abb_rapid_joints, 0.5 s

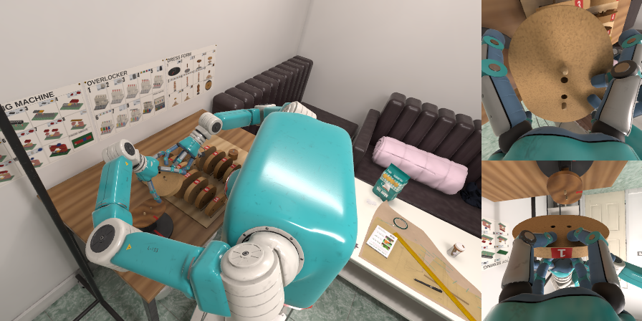R joints 26 57 -37 127 67 -44 -49, 413 -138 262, 38 73 -57, -42 68 60, 27, tips 0 -19 121, 20 0 122, 0 21 122, -21 0 122. L joints 67 10 -55 65 -88 77 -16, 431 -102 235, -30 -53 -80, 34 -84 43, 126, tips 0 90 112, 90 0 112, 0 -90 112, -90 0 112. Torso joints 528. Base. Camera 58 477 917, 13 -75 -65, -95 -28 13
T_ROB_R: MoveAbsJ [26.3,57.4,-37.0,126.6,67.2,-44.4,-49.0], vmax, fine, tool0;
T_ROB_R: g_MoveTo 26.9;
T_ROB_R: Set_thumb [0.0,-19.0,121.4];
T_ROB_R: Set_index [20.2,0.0,122.5];
T_ROB_R: Set_middle [0.0,21.3,122.3];
T_ROB_R: Set_ring [-21.1,0.0,122.3];
T_ROB_L: MoveAbsJ [67.3,9.6,-54.8,65.4,-88.1,77.3,-16.1], vmax, fine, tool0;
T_ROB_L: g_MoveTo 126.1;
T_ROB_L: Set_thumb [0.0,89.8,111.8];
T_ROB_L: Set_index [89.9,0.0,111.7];
T_ROB_L: Set_middle [0.0,-90.1,111.7];
T_ROB_L: Set_ring [-89.9,0.0,111.7];
Set_torso [527.9];
Set_base [0.0,0.0,0.0];

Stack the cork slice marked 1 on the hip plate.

T_ROB_R: MoveAbsJ [26.3,57.5,-36.9,126.7,67.2,-44.4,-49.1], vmax, fine, tool0;
T_ROB_R: g_MoveTo 12.2;
T_ROB_R: Set_thumb [0.0,10.0,102.4];
T_ROB_R: Set_index [-21.8,1.0,82.5];
T_ROB_R: Set_middle [0.0,-20.7,83.3];
T_ROB_R: Set_ring [20.9,1.0,84.3];
T_ROB_L: MoveAbsJ [67.2,9.2,-55.0,65.0,-88.3,77.0,-16.2], vmax, fine, tool0;
T_ROB_L: Set_thumb [0.0,84.4,116.1];
T_ROB_L: Set_index [85.4,0.0,115.2];
T_ROB_L: Set_middle [0.0,-85.6,115.2];
T_ROB_L: Set_ring [-85.4,0.0,115.2];
